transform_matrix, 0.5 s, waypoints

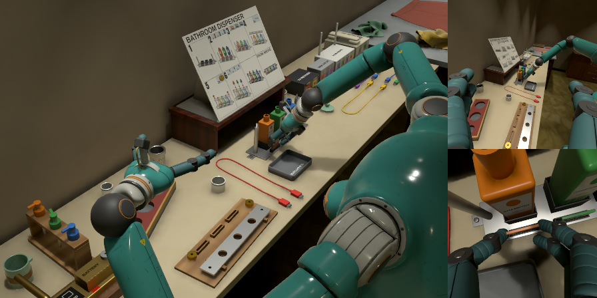R 576 -425 44, 51 -3 -86, -21 -98 -8, 36, tips 0 -27 145, 12 28 147, -12 22 145. L 427 259 422, 28 -96 -7, -96 -29 5, 126, tips 0 75 145, 12 -74 147, -12 -74 147. Base. Camera -149 883 969, 49 -68 -54, -81 -59 0
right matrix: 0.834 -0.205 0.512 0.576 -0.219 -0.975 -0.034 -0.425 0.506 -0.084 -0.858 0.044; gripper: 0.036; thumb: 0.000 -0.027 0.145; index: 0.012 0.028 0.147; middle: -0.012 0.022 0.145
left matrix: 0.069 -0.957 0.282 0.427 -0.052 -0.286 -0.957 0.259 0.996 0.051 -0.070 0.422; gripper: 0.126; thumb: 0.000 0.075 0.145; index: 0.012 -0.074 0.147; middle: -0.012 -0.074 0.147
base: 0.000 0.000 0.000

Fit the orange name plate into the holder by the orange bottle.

right matrix: 0.834 -0.205 0.512 0.576 -0.219 -0.975 -0.033 -0.425 0.506 -0.084 -0.858 0.039; gripper: 0.021; thumb: 0.000 -0.023 0.144; index: 0.012 0.020 0.145; middle: -0.012 0.023 0.145
left matrix: 0.068 -0.957 0.282 0.427 -0.052 -0.286 -0.957 0.259 0.996 0.051 -0.070 0.422
